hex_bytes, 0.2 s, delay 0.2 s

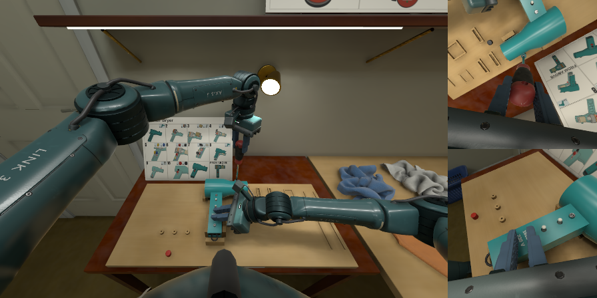R -24 474 258, -79 57 22, 26 0 96, 14. L 57 317 420, 0 100 0, -73 0 69, 31. Base. Head 0 38. Camera 1289, 0 61 79, 100 0 0

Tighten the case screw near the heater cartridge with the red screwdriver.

800800800800800800DE881A7FC8018017F0D83FFF800800800800800
